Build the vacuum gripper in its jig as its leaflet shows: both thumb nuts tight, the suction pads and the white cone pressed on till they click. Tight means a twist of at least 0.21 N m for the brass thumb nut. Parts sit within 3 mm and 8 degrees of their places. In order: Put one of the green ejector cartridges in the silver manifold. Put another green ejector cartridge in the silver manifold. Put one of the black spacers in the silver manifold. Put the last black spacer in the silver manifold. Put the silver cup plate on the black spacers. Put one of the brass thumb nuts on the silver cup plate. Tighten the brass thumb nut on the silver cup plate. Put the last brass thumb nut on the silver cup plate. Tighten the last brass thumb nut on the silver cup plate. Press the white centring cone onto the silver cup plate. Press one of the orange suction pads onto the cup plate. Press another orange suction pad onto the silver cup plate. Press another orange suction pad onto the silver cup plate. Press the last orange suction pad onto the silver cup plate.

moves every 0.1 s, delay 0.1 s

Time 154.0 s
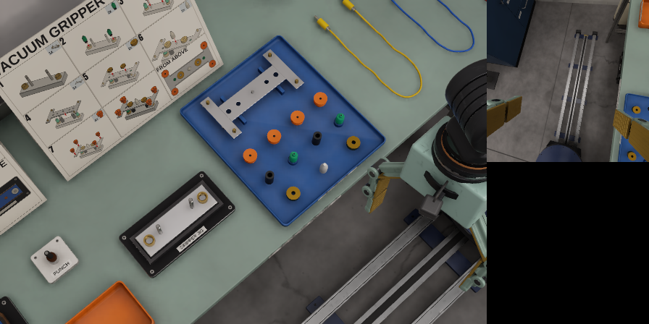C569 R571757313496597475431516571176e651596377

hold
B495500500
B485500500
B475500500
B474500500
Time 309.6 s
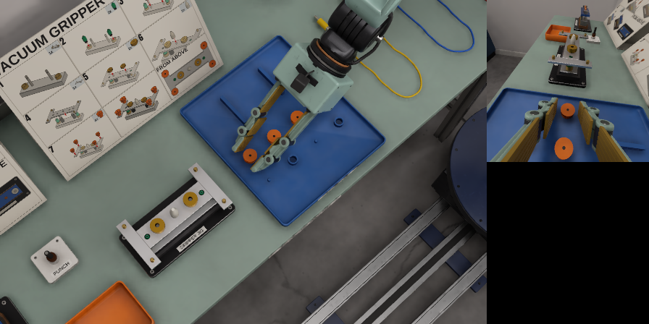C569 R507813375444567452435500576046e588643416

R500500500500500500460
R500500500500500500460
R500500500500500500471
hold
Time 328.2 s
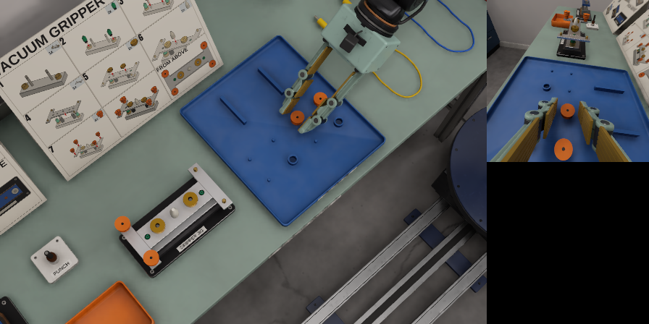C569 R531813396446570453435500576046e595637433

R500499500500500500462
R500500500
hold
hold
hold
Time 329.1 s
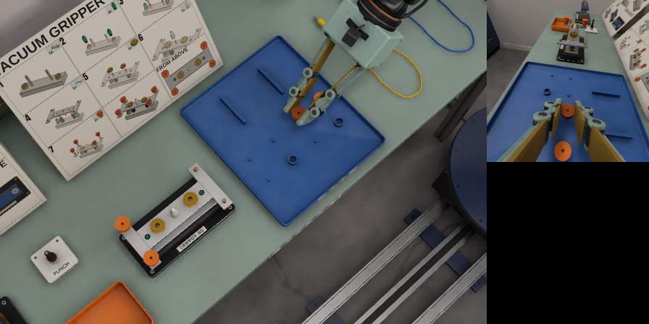C569 R531805396446570453435500576026e599632433

R492451494
R483457489
R470473480
R460487475
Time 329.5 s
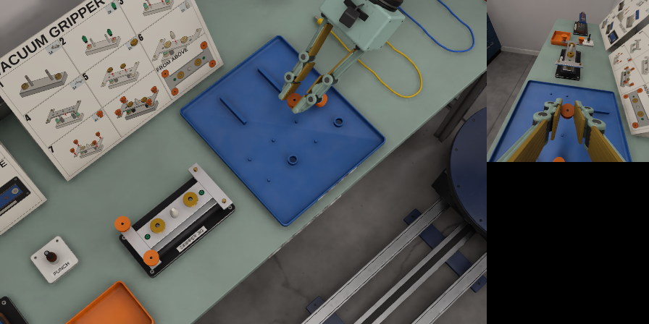C569 R526786393447571454435500576026e614617428

R454497471
R455499471
R456500471
R456501471
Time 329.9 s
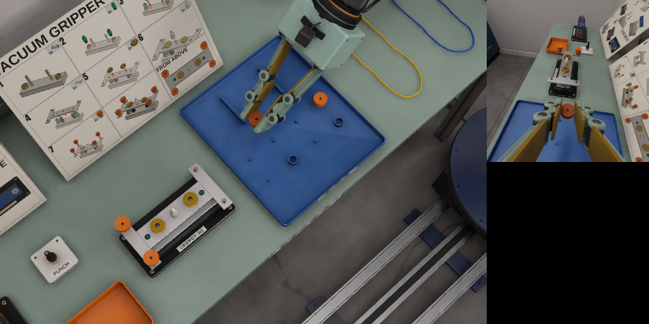C569 R507784380448571453434501575026e610620420

R455500471
R455501471
R459504473
R465508477
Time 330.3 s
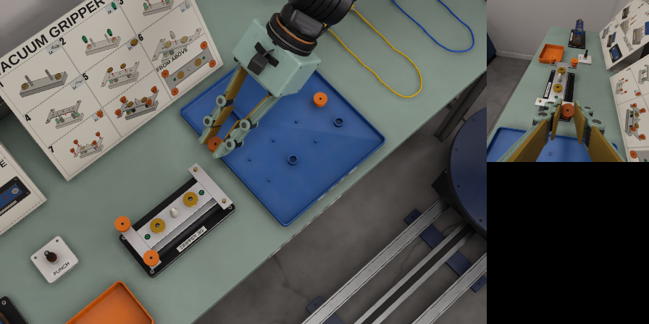C569 R487785368448572453434501575026e602628412

R479515486
R492519494
R499513499
hold
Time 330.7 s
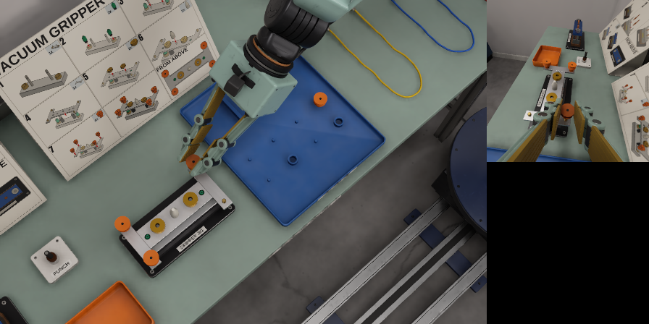C569 R479791363447570453434500575026e595635407

R501501501
hold
R500502500
R500505500
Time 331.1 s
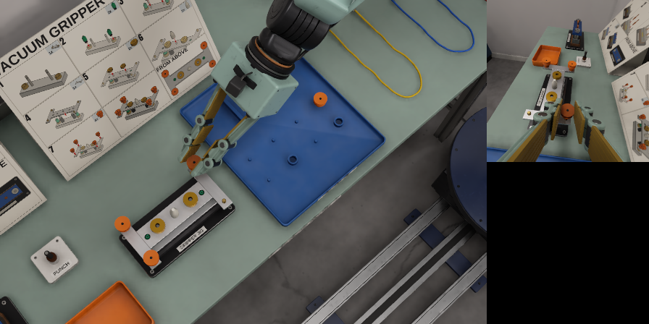C569 R479792363446570453435500576026e594636407

R500508500
R500510500
R500510501
R500511501
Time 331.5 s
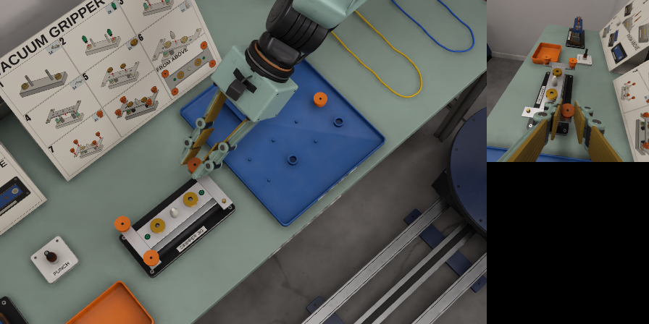C569 R479795363446570453435500576026e592638407

R500511500
R501510500
hold
hold
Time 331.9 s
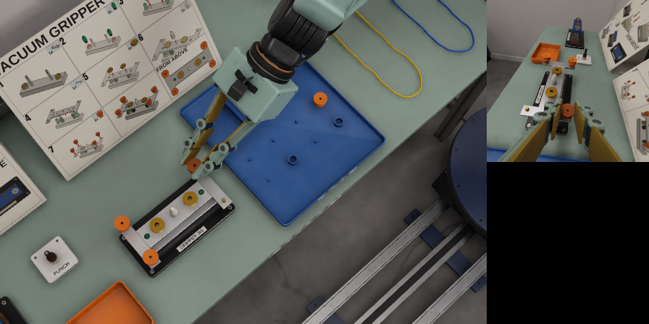C569 R479796363445569453435500576026e591640408

R501504500
R501499500
R501498500
hold
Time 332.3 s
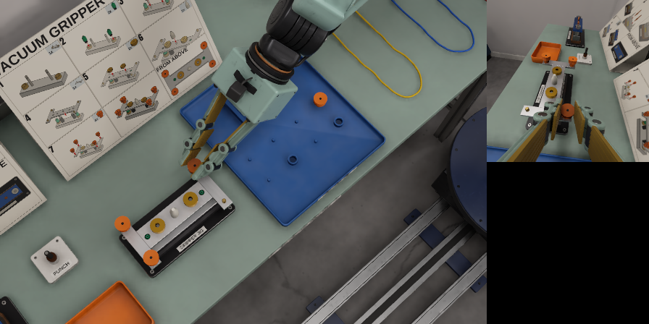C569 R479796363446570453435500576026e591639407

hold
R500498500500500500511
hold
hold
hold
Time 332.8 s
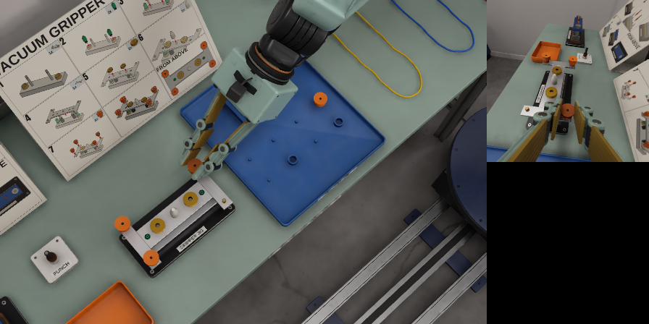C569 R479796363446570454435499576028e592639407

hold
hold
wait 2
R501489501499500500509
R504477503
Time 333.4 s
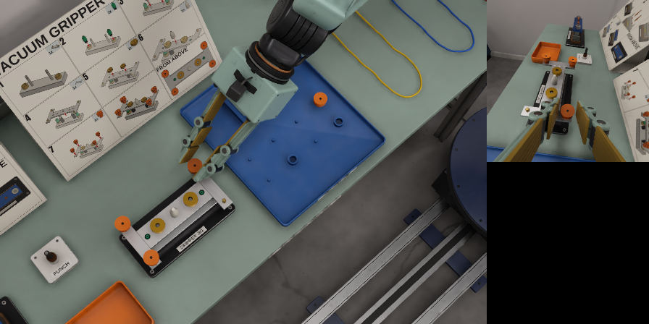C569 R479796363446570453435500576037e592639407

R517474511
R529481520
R538492527
R543502529501499499500
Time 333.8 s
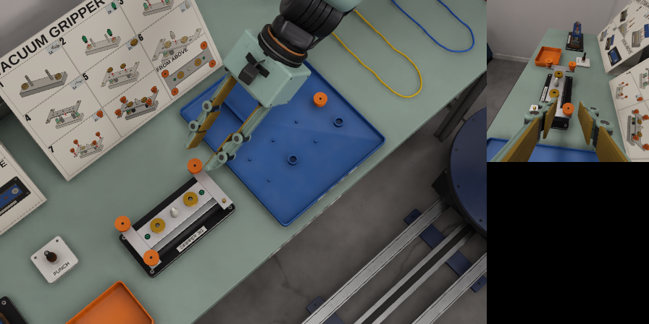C569 R486786368445569453435500576046e600630410

R544509529
R544510529500499498500
R544511529
R544512529
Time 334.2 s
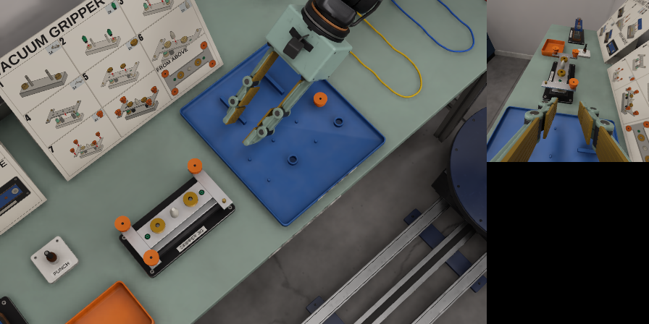C569 R505788381445569454435499576046e606624419

R544511529
R544511530
R545511530
R544512529501499497500
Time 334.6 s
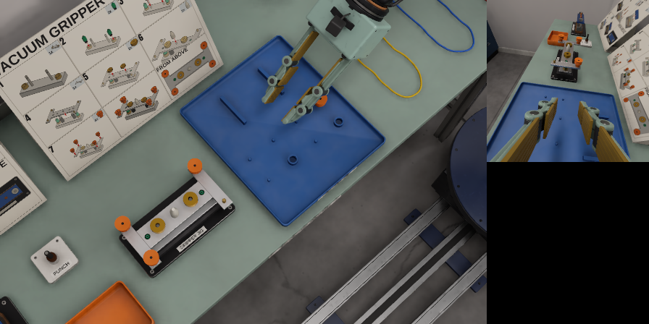C569 R524792394445569454435499576046e609622428

R541517526
R535522522
R522525515
R509523506
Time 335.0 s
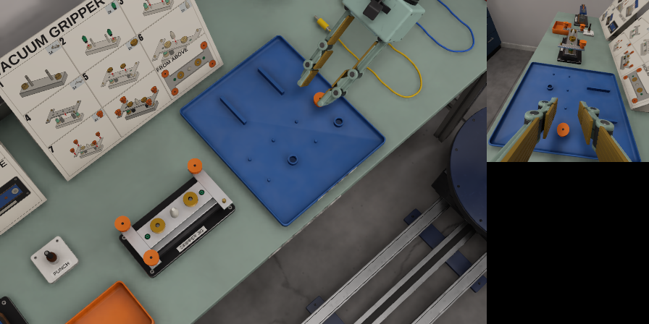C569 R541799405446570454435499576046e609623439

R503515501
hold
R501500500
hold
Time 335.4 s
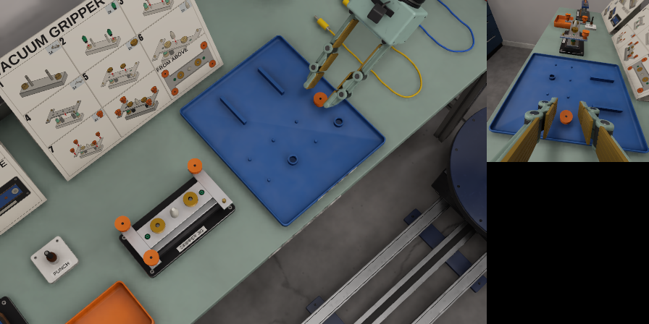C569 R544805407447571454434500575046e605628442

hold
hold
R500507500
R500515500
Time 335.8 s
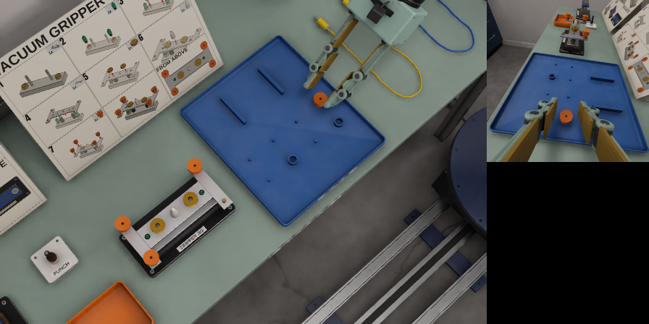C569 R544805407447571454434500575046e605628442

R499519500
R500516500
R501510500
hold
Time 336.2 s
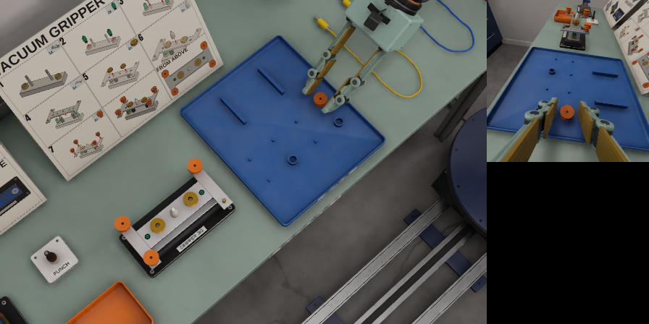C569 R544812407447571454434500575046e599634443

hold
hold
R500500500500500500460
R500500500500500500460
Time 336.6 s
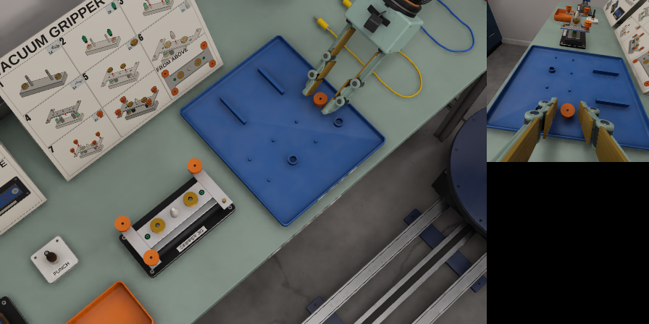C569 R544813407447571454434500575046e598635444

R500500500500500500460
R500500500500500500460
R500500500500500500470
hold
